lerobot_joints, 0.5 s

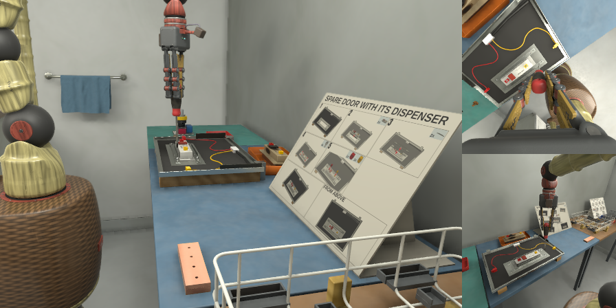R joints -3 -15 19 99 0 76 -147, 445 18 222, 0 0 -100, -50 -87 0, 30. Torso joints 80. Camera 431 -1037 301, 17 95 -25, 99 -17 2
{"j1.pos": -2.5, "j2.pos": -14.8, "j3.pos": 18.9, "j4.pos": 99.2, "j5.pos": -0.2, "j6.pos": 76.4, "j7.pos": -147.4, "grip.pos": 23, "t1.pos": 80.3}

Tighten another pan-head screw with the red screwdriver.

{"j1.pos": -2.5, "j2.pos": -15.0, "j3.pos": 19.9, "j4.pos": 100.6, "j5.pos": -0.2, "j6.pos": 74.2, "j7.pos": -147.4, "grip.pos": 0, "t1.pos": 80.3}
